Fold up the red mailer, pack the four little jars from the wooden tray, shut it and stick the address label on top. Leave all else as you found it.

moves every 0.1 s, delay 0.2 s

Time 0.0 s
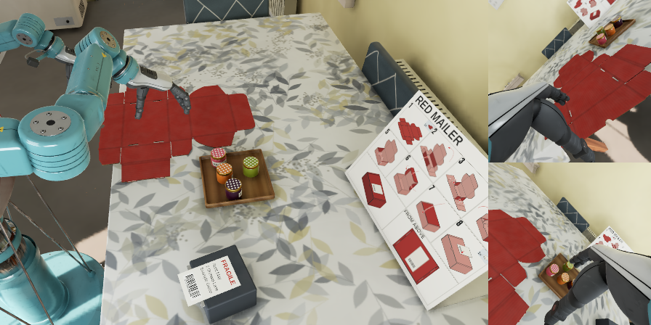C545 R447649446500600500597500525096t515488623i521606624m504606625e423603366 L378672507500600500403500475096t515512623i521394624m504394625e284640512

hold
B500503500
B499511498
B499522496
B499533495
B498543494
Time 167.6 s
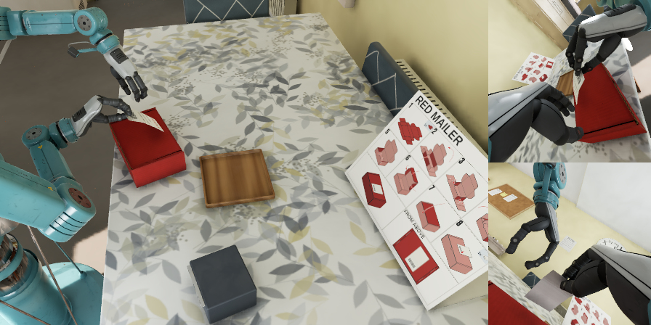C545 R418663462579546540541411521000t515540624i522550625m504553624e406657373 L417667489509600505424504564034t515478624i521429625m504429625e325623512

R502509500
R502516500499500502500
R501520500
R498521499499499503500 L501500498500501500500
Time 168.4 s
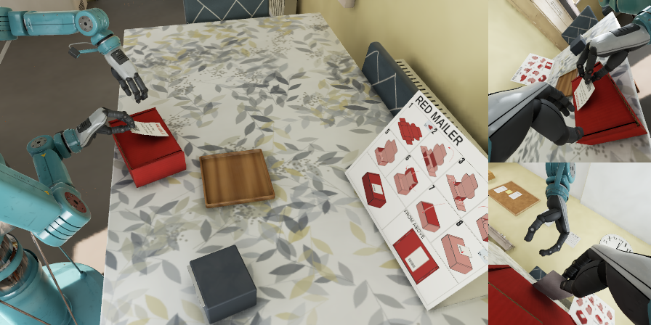C545 R418674461576551540545414524000t515540624i522550625m504553624e404659372 L418667488508600504425503566034t515478624i521429625m504429625e326623512

R496514498498500503500i498494498m501496498 L513507477499510504500
R497512498499500503500e499501501 L513507477499510504500
R498509499499500502500 L513507478498509503500
R499506500499500501500 L511507482499508502500
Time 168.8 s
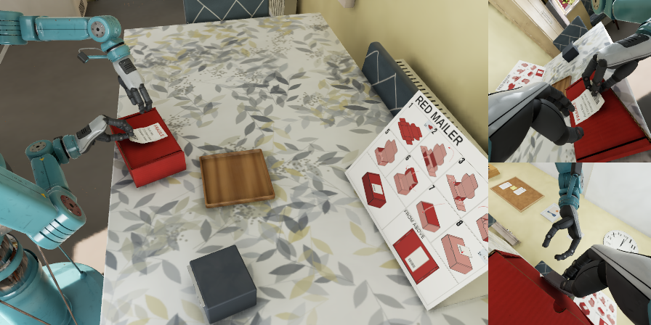C545 R415680460573556538550417526000t515540624i521551626m504553624e401660371 L422670479504600502434501575034t515478624i521429625m504429625e335624507

L507505487499506502500
Ri500492497 L504505490
R500500500 L502509491
L500515489
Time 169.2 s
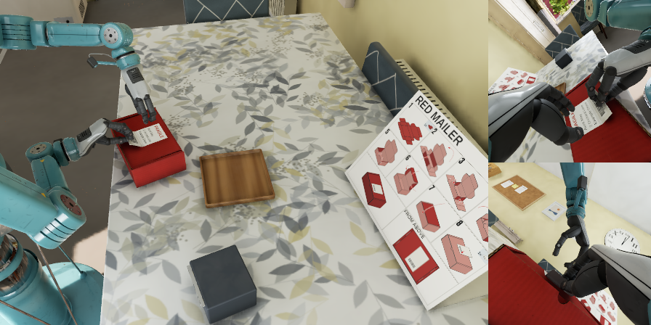C545 R415682460573557538551418526000t514540624i520551626m505552624e401660371 L426673472500600500442500582034t515478624i521429625m504429625e344624501

L499518487
L499519488
L499517493
L498514497
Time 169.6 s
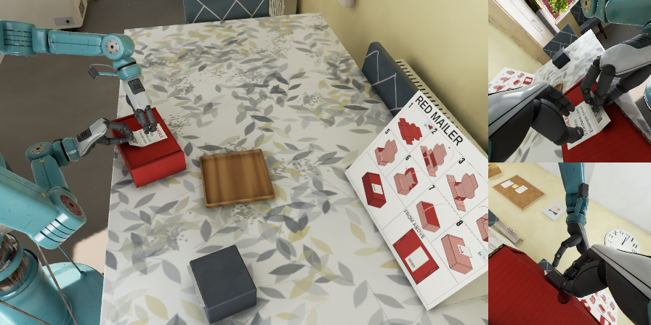C545 R415682460573558538551418526000t515540624i521551626m505552624e401660371 L426679467500600500442500582034t515478624i521429625m504429625e345627499

L498510499
L499507499
L499505500
hold
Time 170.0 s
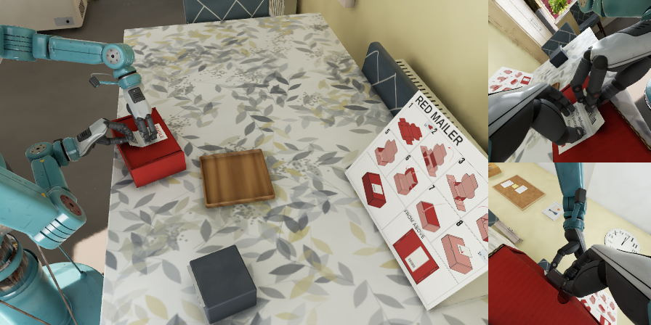C545 R415682460573558538551418526000t515540624i521551626m505552624e401660371 L426684465501600499442501582034t515478624i521429625m504429625e344630497

Rt502509497i499493497m500498499 Lt500499501m500500501
hold
Rt501504499i500496499m500499500
R501499501t500499500i500499500m500499500
R501498501i500501500m500501500
R501498501t500498500i500502500m500502500
R501498501t500498500i500506501m500503500 Lm499499501
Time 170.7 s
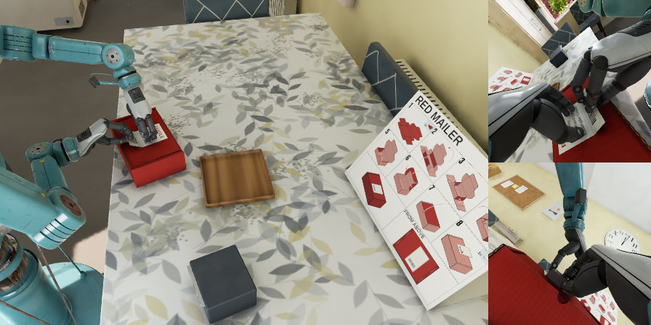C545 R415682460573557538551418526000t515540624i522551626m505552624e401660371 L426684465501600500442501582034t515478625i521429625m504429625e345630497

R501498501t500498500i500505501m500504500
Rt501494500i500514501m500507501
Rt501493500i500512501 Lm500499500
Rt502494499i500511500 Lt500499499
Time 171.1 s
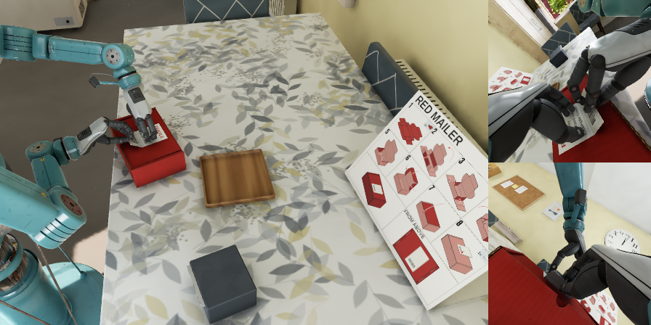C545 R415681460573557538551418527002t514536624i521551626m505555624e401660371 L426684465501600500442500582034t515478625i521429625m504429626e345630497

Rt502496500i500502499
R500500500
Rt502499500i500498499
Rt502500500
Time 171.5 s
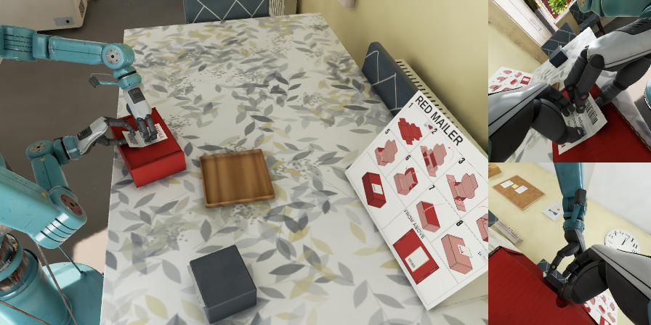C545 R416681460573557538551418527018t514529624i521563626m505561625e401660371 L426684465500600500442500582034t515478624i521429625m504429625e345630497

R500500500
Rt502501500m499501500 Lm500498501
hold
Rt501502500 Lt501498501
Rt501502500
Rt501502500
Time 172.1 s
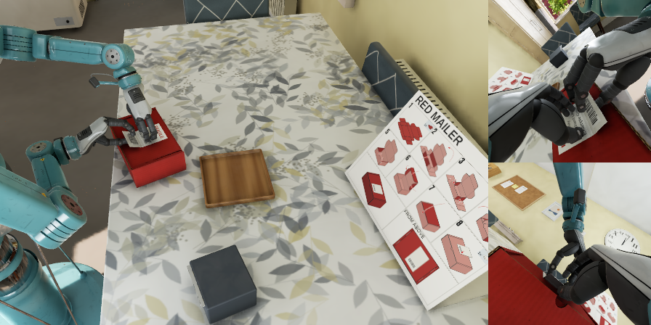C545 R416681460573557538551418527017t515529624i521561625m504561625e401660371 L426684465501600500442501582034t515478624i521429625m504429625e344630497

R499500500
R498500499
R497499499
R496499498t500501500
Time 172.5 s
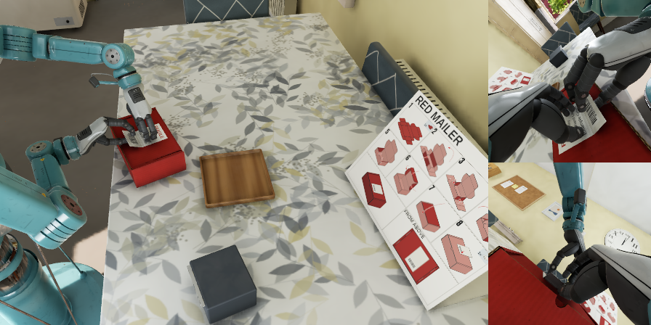C545 R415681460573558538551418527016t516531624i521561625m504562625e401660371 L426684465501600500442500582034t515477625i521429625m504428625e344630497

R496500498t499501500 Lt500499499
R495500497t499501500
R494499497 Lm500499500
R494499496 Lt500499500
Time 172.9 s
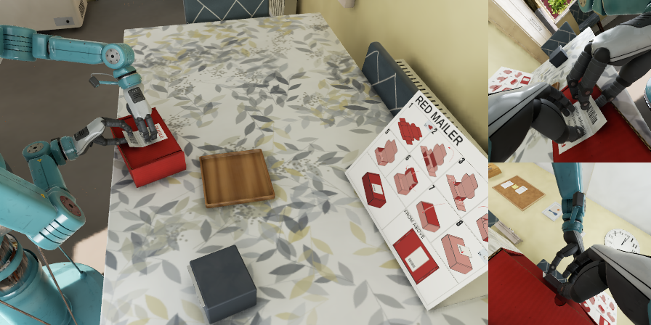C545 R414681459573558538551418527015t516531624i521561625m504562625e401660371 L426684465500600500442500582034t515477625i521429625m504428625e345630497

R494500496
R493500496
R490500495
R490499495
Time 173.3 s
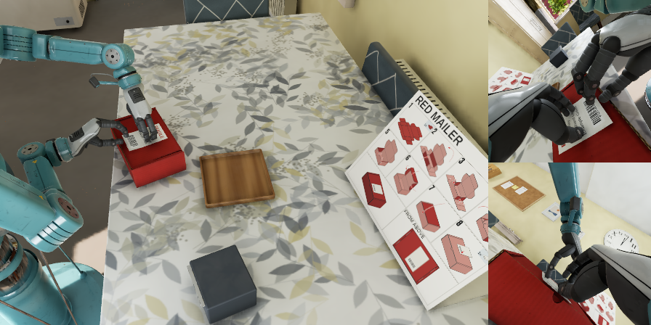C545 R411681457573558538551418527014t515532624i521561625m504562625e399661370 L426684465501600500442501582034t515478624i521429625m504428625e344630497

R492499495
R494500497
hold
Lm501500501
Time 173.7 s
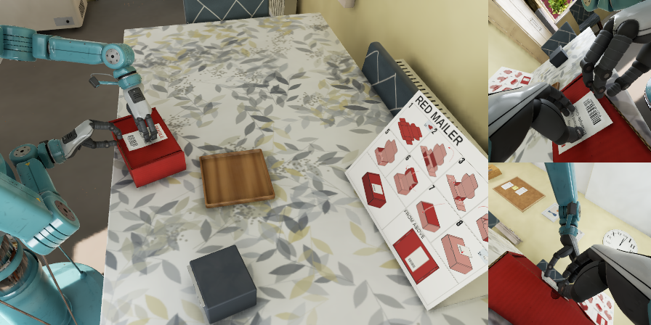C545 R407680455573558538551418526014t515532624i521561625m504562625e397662369 L426684465501600500442501582034t515478624i521429625m504428625e344630497

hold
Li501500500
hold
R501500499 L499505500m500499501
R504498495500500501500 L503504502i499500500
R508497488499500502500t500497500i500504500m500503500 L508504505i499500500
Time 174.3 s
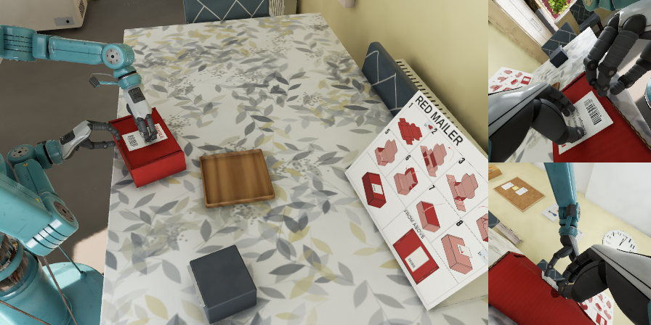C545 R406680455573558538551418527014t515532624i521561625m504562625e397662369 L426684465501600500442501582034t516478624i522429625m505429625e344630497

R515495478498500503500t500492500i500508500m500508500e518497479 L513503508
R521493469498500504500e524495470 L515503510t498499500m499498501
R524491463498500504500e526492463 L514502509
R525490460498500504500e525490460 L511502507
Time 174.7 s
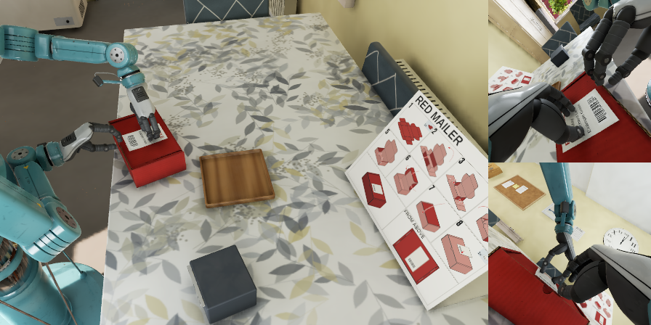C545 R409679450571560537553420528020t515529624i521564625m504564625e401662363 L429684467500600499442501582033t517477624i521429625m505430625e347629495

R526489460498501504500e524486459 L502502503t498501500m499497501
R526490461497501505500e523483460 L493502498t498501500
R525490462497500504500e521480461 L486503494
R522491465498500504500e518479463 L483503491t500501500e485504512
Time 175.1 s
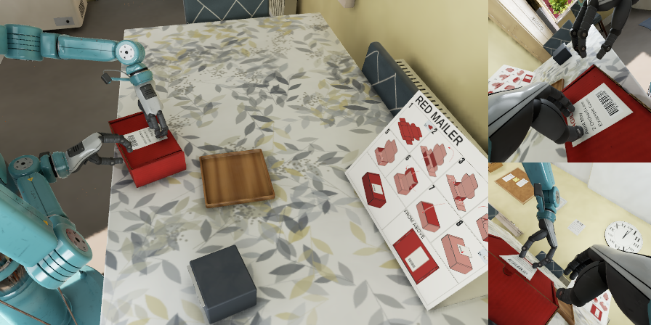C545 R420675433567566535558424530030t515524624i521569625m504570625e412657347 L433684469500600499442501582032t515476624i521429625m504429625e351627493

R517494474e512482473 L482502491
R511496484499501501500 L481502492t501501500m501499500
R505498492 L481502492
L482502491
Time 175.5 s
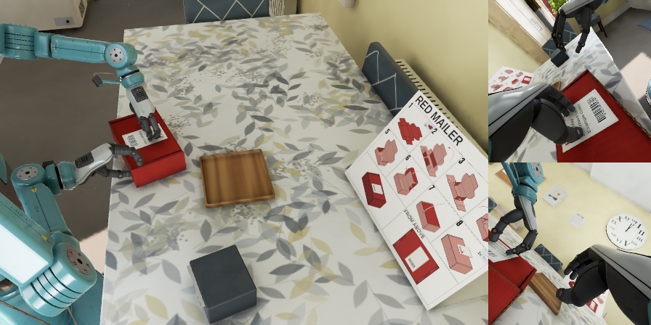C545 R429671419563570533562429532030t515524624i521569625m504570625e420648332 L427684466501600500442501582034t514477624i521429625m503428626e345628497

R501500500500500500500 L483502491
L483502491t501500500
L484502492m500501500
L486501493t502500501
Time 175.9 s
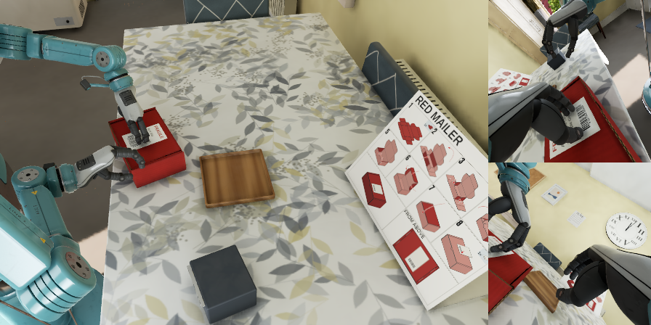C545 R430671417563571532563430533030t515524624i521569625m504570625e421647329 L420684462501600500442501582034t514478624i521429625m504427626e339630500

L491497496
L496490499t503501501
L498480504500499500500t501500500
L497473510501497499500t500502500i500498500m500498500
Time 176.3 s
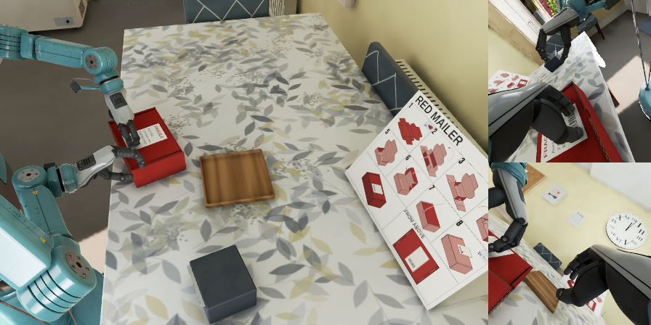C545 R430671417563571532563430533030t515524624i521569625m504570625e421647329 L415684459500600500442500582034t515477625i521429625m504428625e335631502

L492472522501492497500t499508500i500492500m500493500
L488474535501486495500m500493500
L484477545501482494500
L483478550501481493500
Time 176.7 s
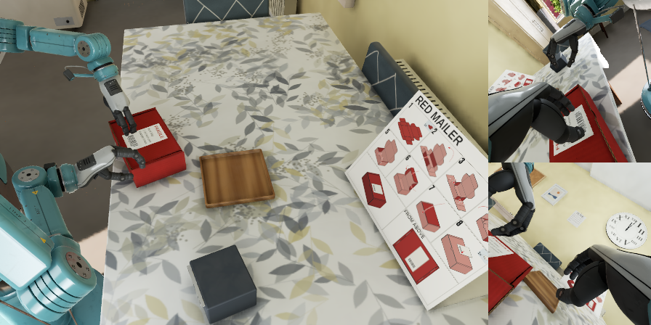C545 R430671417563571532563429533030t515524624i521569625m504570625e421647329 L413674464503600501438501578038t516480625i521426625m504426626e332627507

L483479550501481493500
L484481547501482494500e461485514
L487485536501486496500
L492490524501491497500
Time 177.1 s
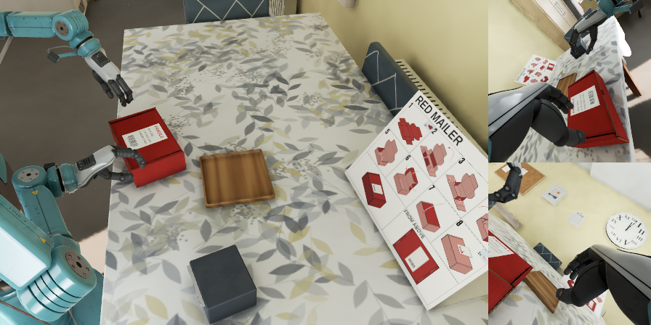C545 R430671417563571532563429533030t515524624i521569625m504570625e421647329 L406664484512599504419507559049t515485625i521421625m504421626e314623515

L497496511501495498500
L499499503
hold
hold
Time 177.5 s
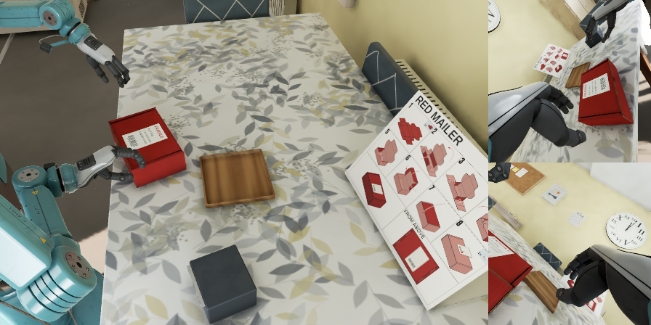C545 R430671417563571532563429533030t515524624i521569625m504570625e421647329 L403659496516598508412511546049t515485625i521421625m504421626e305619518

hold
hold
hold
hold
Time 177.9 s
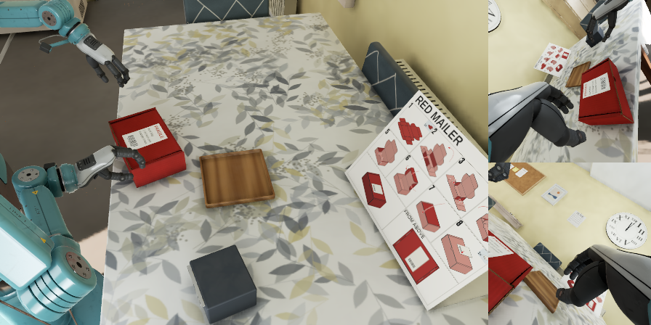C545 R430671417563571532563429533030t515524624i521569625m504570625e421647329 L403659496516598508412511546049t515485625i521421625m504421626e304619518

hold
hold
hold
hold
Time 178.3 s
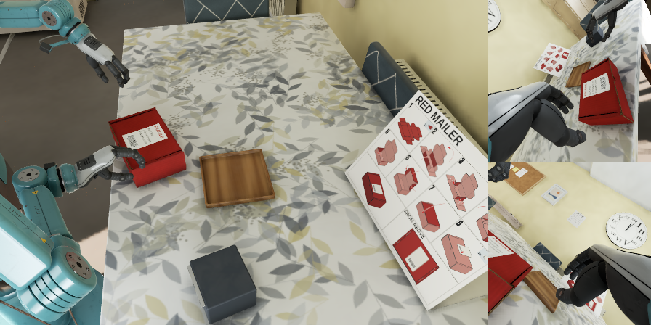C545 R430671417563571532563429533030t515524624i521569625m504570625e421647329 L403659496516598508412511546049t515485625i521421625m504421626e305619518

done
